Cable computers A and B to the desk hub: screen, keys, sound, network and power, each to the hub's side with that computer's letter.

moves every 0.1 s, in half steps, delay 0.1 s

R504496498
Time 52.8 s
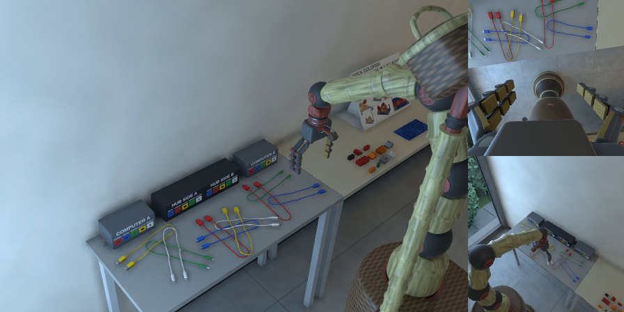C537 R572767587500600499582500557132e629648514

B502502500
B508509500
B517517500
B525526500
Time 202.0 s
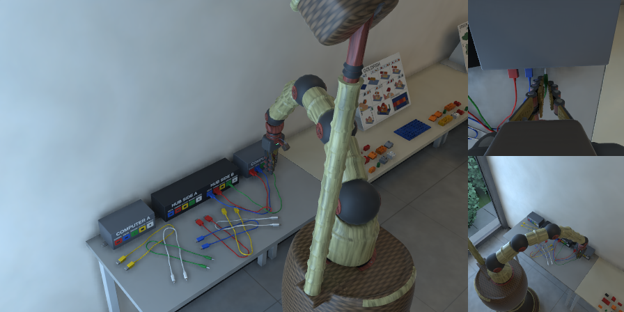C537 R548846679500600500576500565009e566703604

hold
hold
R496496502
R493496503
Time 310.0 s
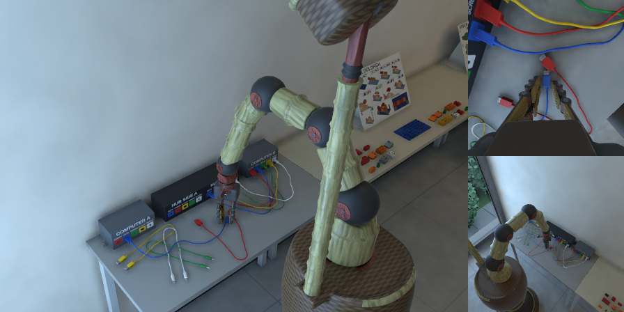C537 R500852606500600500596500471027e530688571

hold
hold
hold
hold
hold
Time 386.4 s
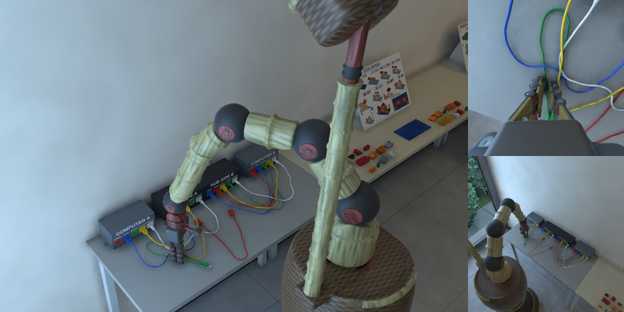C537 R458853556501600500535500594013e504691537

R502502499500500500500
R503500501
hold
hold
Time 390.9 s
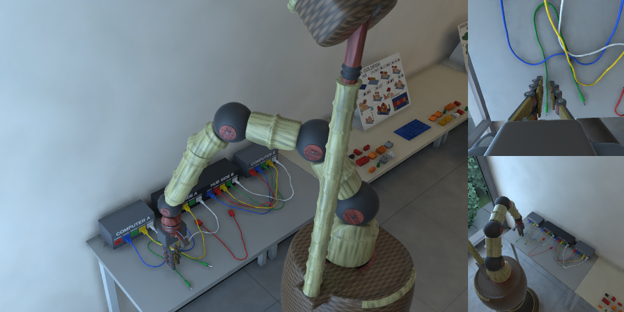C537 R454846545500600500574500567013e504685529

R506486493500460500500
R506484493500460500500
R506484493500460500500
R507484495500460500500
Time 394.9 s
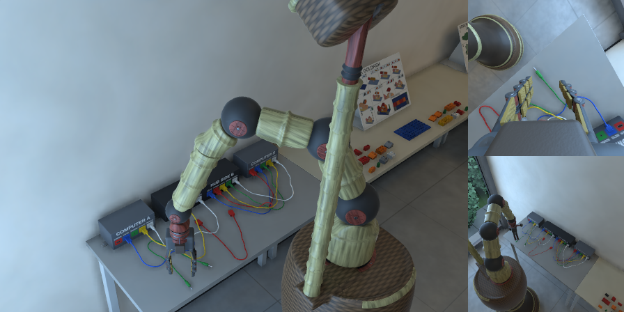C537 R463839530500600500400500491062e510675520

R509502490500458500500
R509502490500458500500
R509502490500460500500
R509502490500462500500
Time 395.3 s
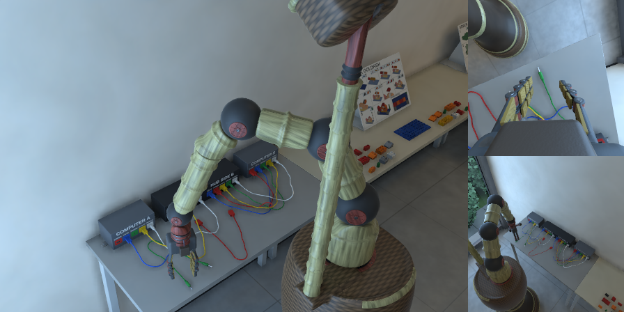C537 R464840528500600500407500463062e509676519

R509502490500464500500
R507500490500470500500
R506500493500476500500
hold
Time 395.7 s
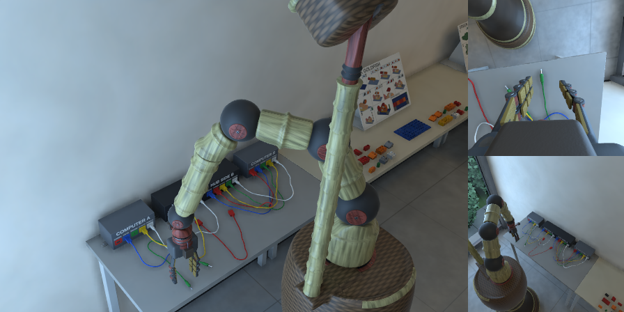C537 R465841526500600500418500443062e509676518

hold
hold
R505498517
R507500532501500502460
R508500529501500502460
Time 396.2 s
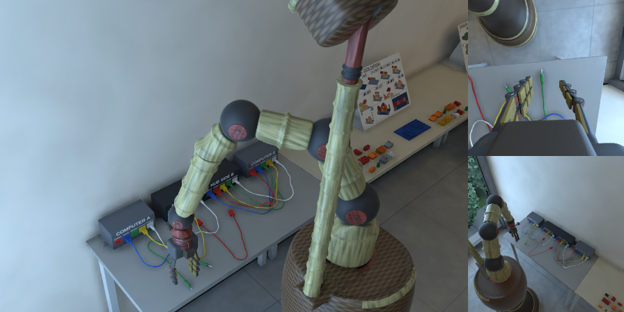C537 R465841527500600500420500440062e509676518

R505498511500500500460
hold
R501496497
R502496499501500502461
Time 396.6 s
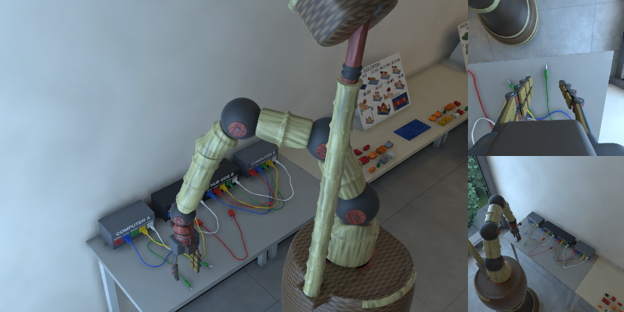C537 R466842531500600500420500440060e509677521

hold
hold
hold
hold
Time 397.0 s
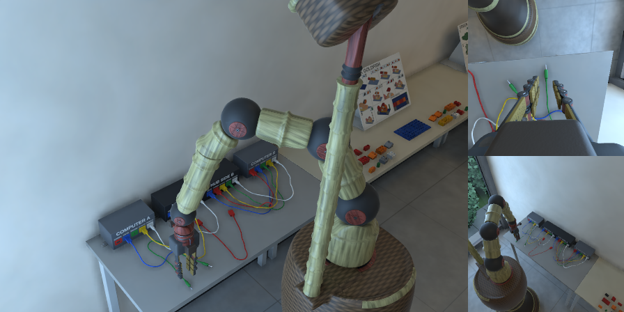C537 R466842531500600500420500440027e510677521

R504498498
R502512499
R502526499
R502540499
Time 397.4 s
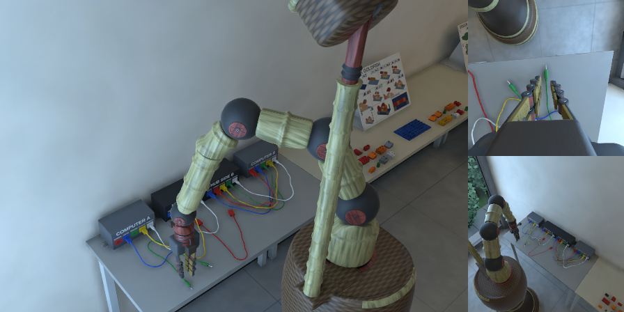C537 R466842531500600500420500440021e509677521

R502540499
R504536500
R503522501
R504510500
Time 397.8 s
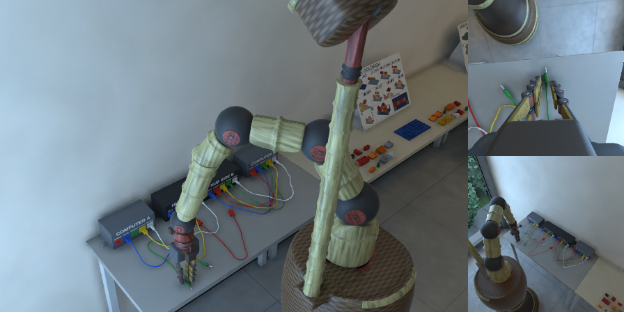C537 R466851531500600500420500440021e505684522

hold
R504498498
R504498498500500500479
hold
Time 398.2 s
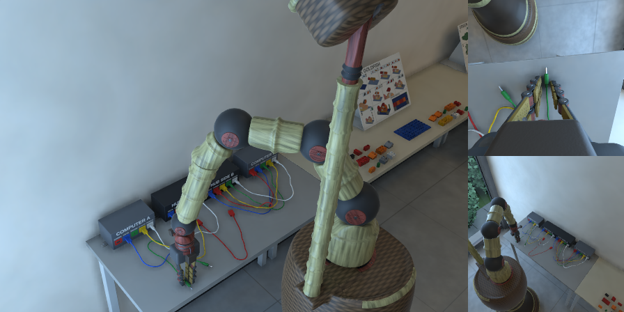C537 R466852531500600500420500440021e505685522

hold
hold
hold
hold
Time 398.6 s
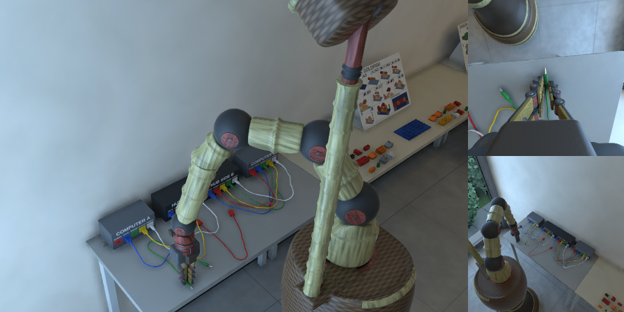C537 R466853531500600500420500440009e505686522

hold
hold
hold
hold
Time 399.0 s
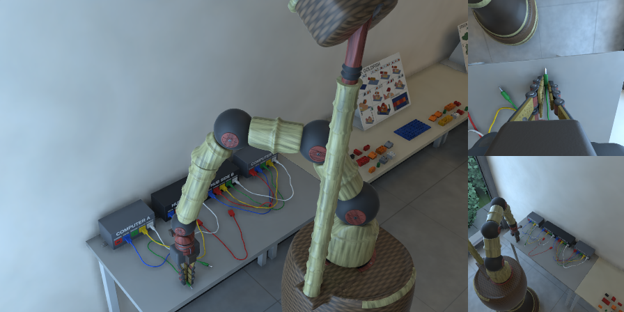C537 R466853531500600500420500440009e505686522

R502474504
R503448507
R513418514
R529404520499502498500
R532392523499508498500
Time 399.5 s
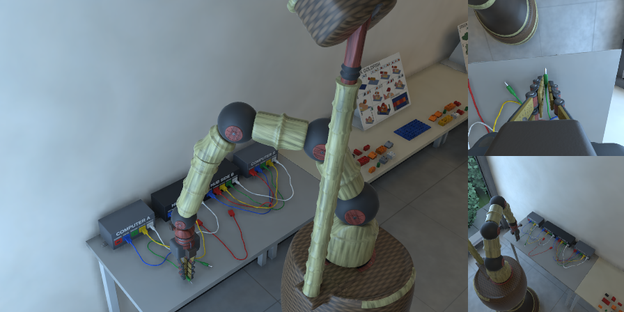C537 R467844532499600500420500440009e509678522

R529386522499516498500
R521384517500524500500
R517382514502530499500
R516382512501532497500
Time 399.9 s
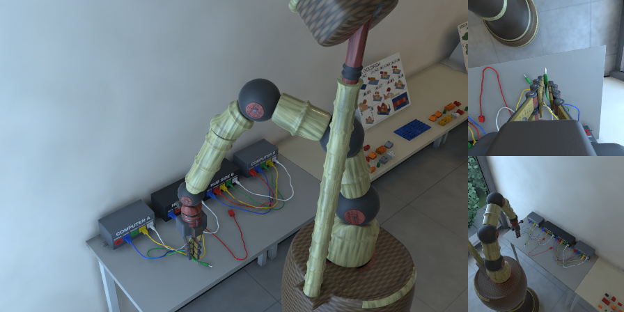C537 R472823536499600500415499448009e522661522

R515380515499534498500
R517382514499534498500
R517382514499534498500
R517382514499532498500
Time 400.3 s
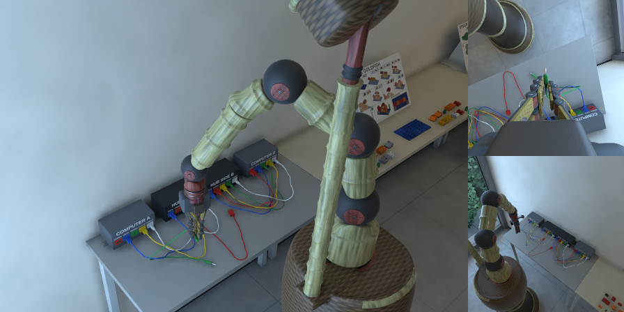C537 R475800539499600500405499468009e537647520

R517382514499532498500
R516380512500534500500
R516380512500534500500
R517380514499534498500
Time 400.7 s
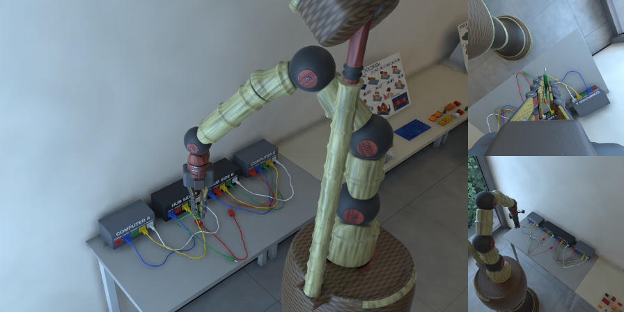C537 R477780542500600500401500487009e552637516

R517380514499534498500
R515382515499534498500
R515380513500532500500
R517380514499532498500
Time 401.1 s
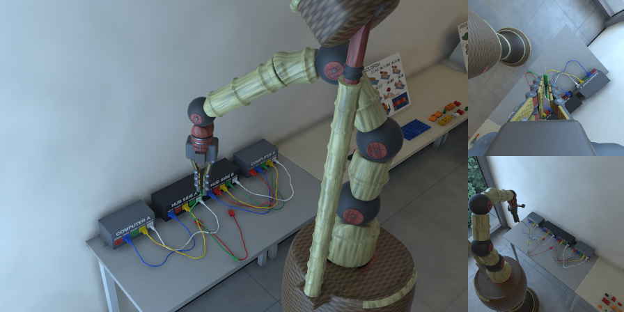C537 R480754545499600500401499513009e565630513

R517380514502534499500
R516388512499532498500
R514394511500530500500
R513414510499524498500
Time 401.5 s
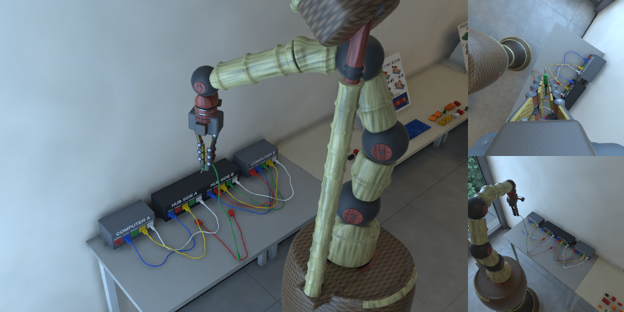C537 R483731547499600500406499534009e575626509

R510432509500520500500
R508462503
R504482500500504500500
hold
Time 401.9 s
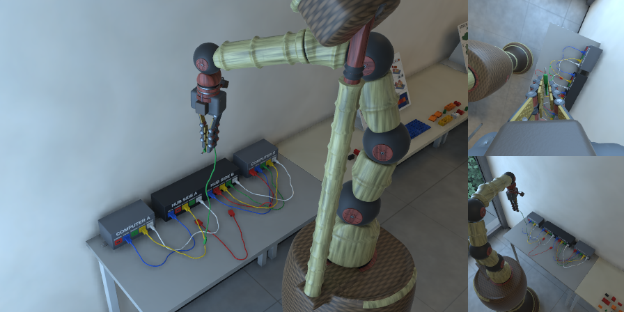C537 R485718549499600500412500547009e579625508

hold
hold
R504496500
hold
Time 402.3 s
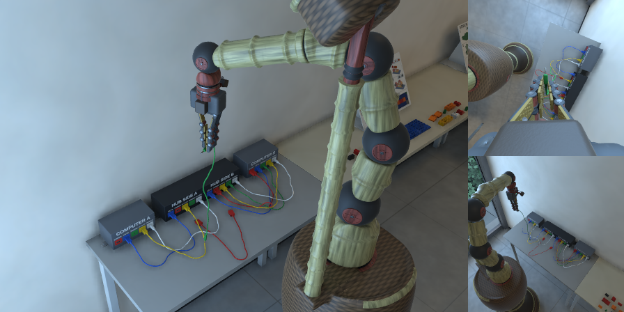C537 R485718549500600500412500547009e579625508

hold
hold
hold
hold
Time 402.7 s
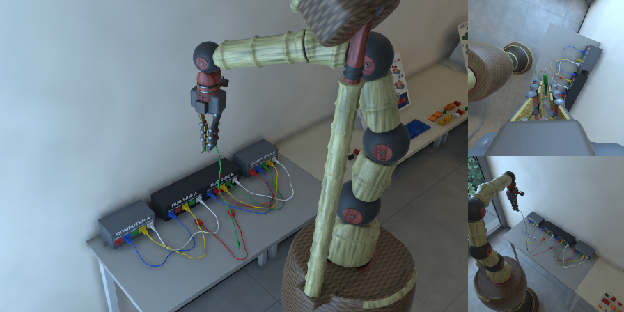C537 R485718549500600500412500547009e579625508

hold
hold
hold
hold
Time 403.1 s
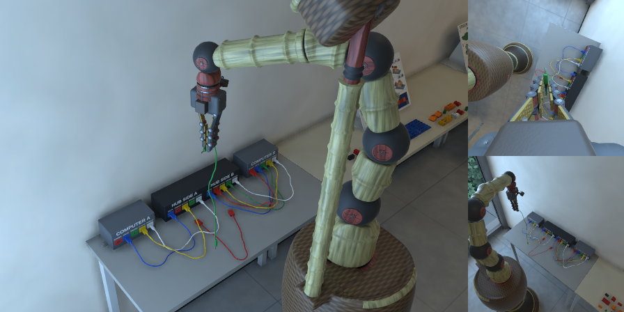C537 R485718549500600500412500547009e579625508

hold
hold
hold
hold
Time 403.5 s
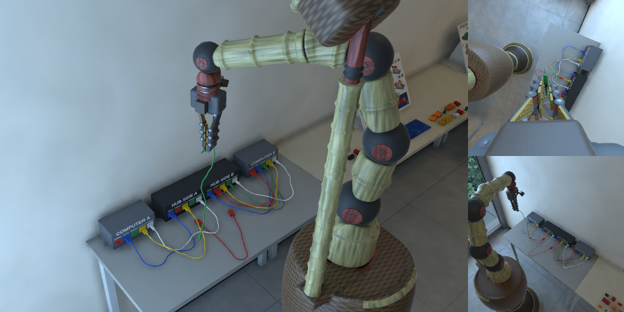C537 R485718549500600500412500547009e579625508

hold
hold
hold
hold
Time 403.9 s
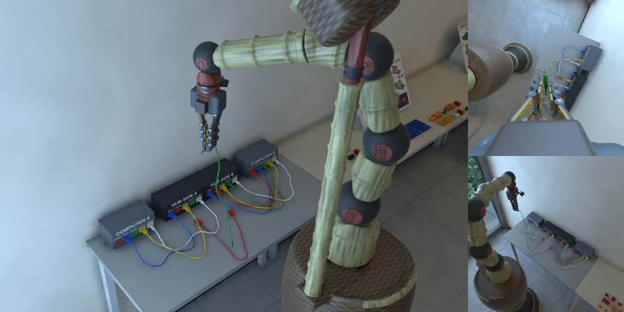C537 R485718549500600500412500547009e579625508

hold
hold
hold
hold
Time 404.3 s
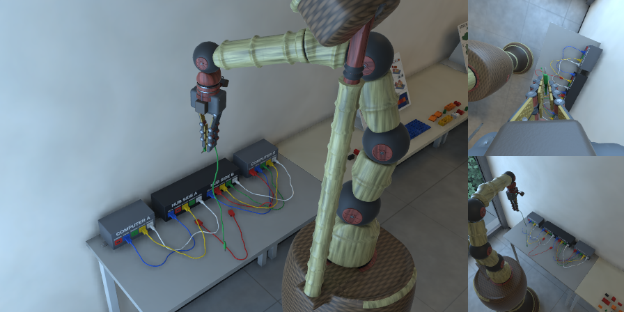C537 R485718549500600500412500547009e579625508

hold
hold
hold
R514496518500488500500
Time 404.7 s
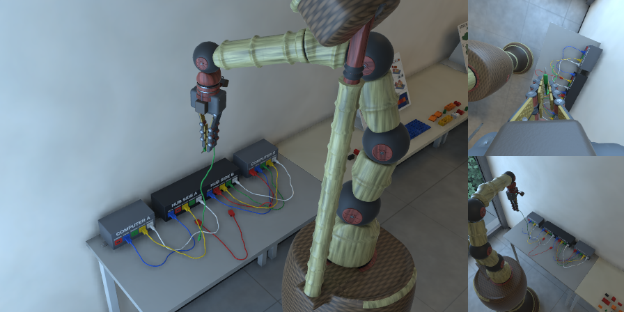C537 R485718549500600500412500547009e579625508

R523496538500476500500
R531498550500470500500
R531498550502470499500
R530498548502470499500
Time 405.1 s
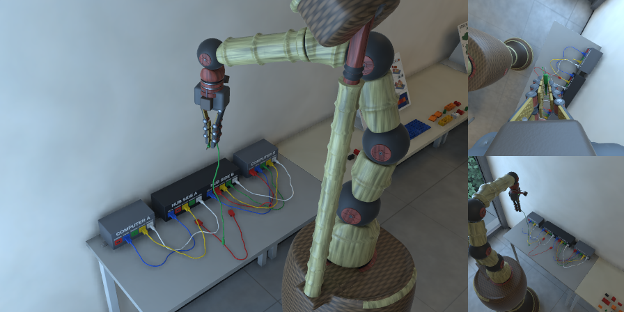C537 R488718555500600499406500535009e580625509

R531496550502470499500
R538502566502470499500
R547510582502470499500
R545518578502470499500
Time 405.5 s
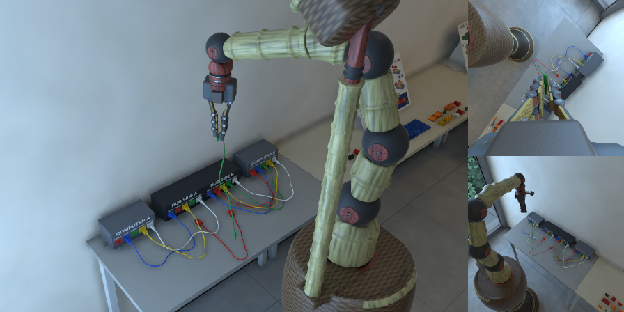C537 R492718564500600499401500517009e580625510

R536524563502470499500
R530530548502468499500
R528534544502468499500
R529538546502470499500
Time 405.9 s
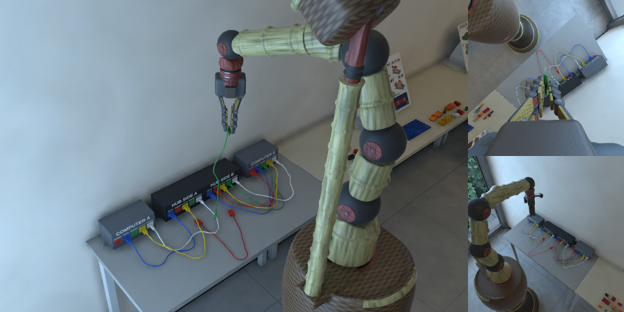C537 R501723580500600499400500493009e578625514

R529540542502474499500
R524542505502496499500
R519540463501520502500
R515536439501534502500
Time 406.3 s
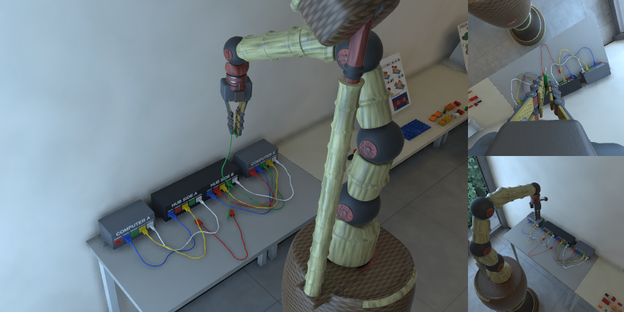C537 R505732587500600499402500478009e576627517

R511530441501540502500
R504528455500542500500
R498526466498542501500
R496524471498540501500
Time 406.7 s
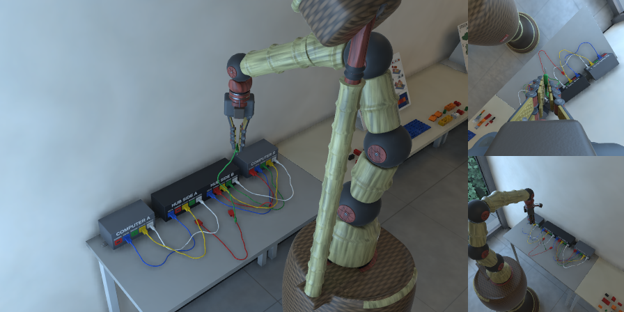C537 R507739576500600501400500504009e580626513

R498522470498540501500
R496522467500540500500
R494524466500540500500
R490526467501540502500
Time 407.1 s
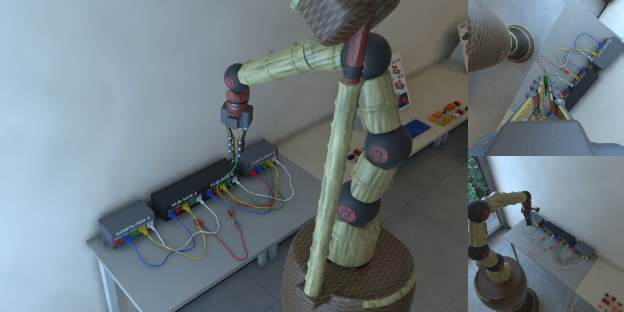C537 R506745570500600500405500532009e579627512

R487528471499540503500
R485532470498540501500
R483532470498540501500
R478534470500540500500
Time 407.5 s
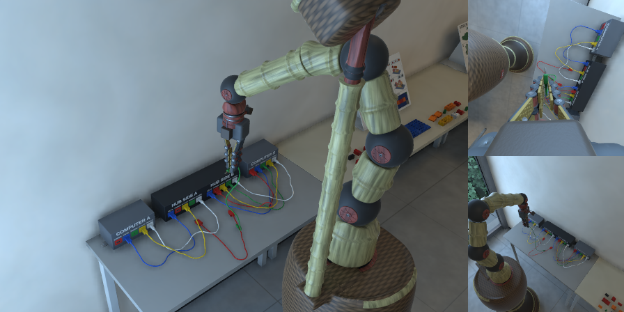C537 R503751564500600500418500557009e577628512

R476534471501540502500
R473538473499540503500
R469540474499542503500
R465540476499542503500
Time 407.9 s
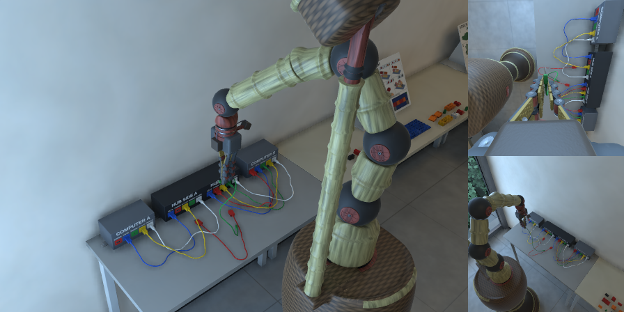C537 R497759558501600500437500577009e572629514

R463542475501540502500
R457546477499540503500
R451552478498540501500
R444556483499540503500
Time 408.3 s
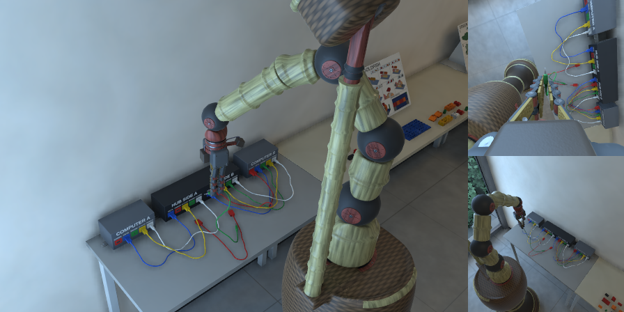C537 R489768553501600500461500592009e563633517

R441560484501540502500
R433566488501540502500
R426572491499540503500
R420578498499538503500
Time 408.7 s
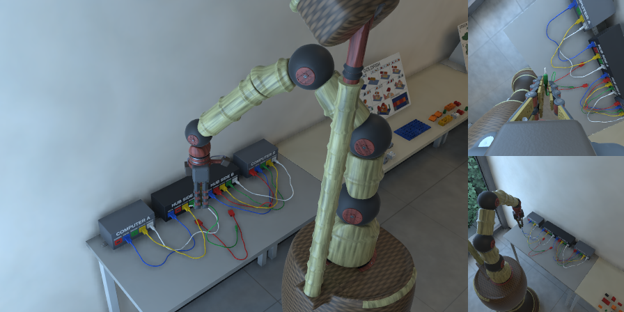C537 R477781550501600500489500599009e547639520

R419578505499536503500
R419578509502536504500
R421578513502534504500
R423580518502534504500
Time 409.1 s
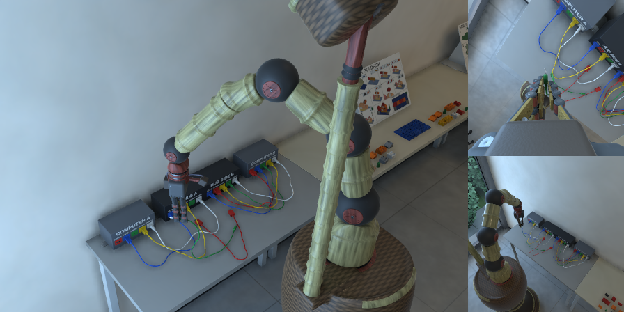C537 R462795550502600500511500599009e529652525

R424580525499536503500
R424580531499538503500
R426578535502538504500
R431576537502538504500
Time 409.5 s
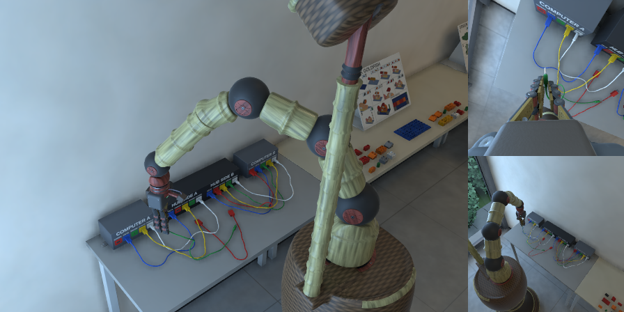C537 R444814555502600499539500592009e512669530

R437574541502540504500
R443570545502540504500
R448566547502540504500
R456564543502534504500
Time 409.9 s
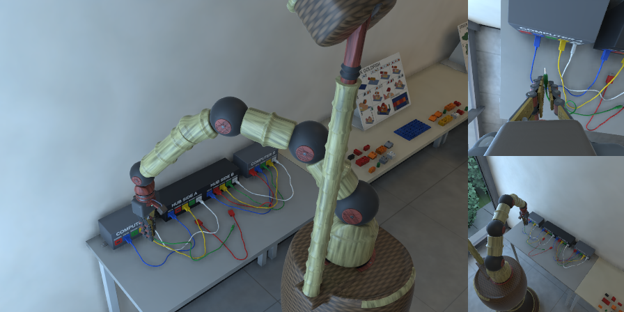C537 R431830562502600500562499578009e501687536

R461560541501526502500
R473550534501516502500
R483536525
R495518513
